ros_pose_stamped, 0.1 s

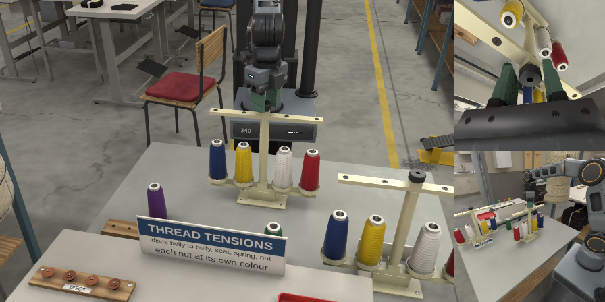R 513 26 1090, 0 1 -100, -72 70 0, 38. Camera 1496 58 1566, -84 -11 -53, -12 99 -2
pose: {position: {x: 0.5129, y: 0.0264, z: 1.0899}, orientation: {x: -0.390, y: 0.921, z: 0.003, w: 0.001}}
gripper: {position: 0.0376}

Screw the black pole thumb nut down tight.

pose: {position: {x: 0.5127, y: 0.0267, z: 1.0898}, orientation: {x: -0.601, y: 0.799, z: 0.003, w: 0.000}}
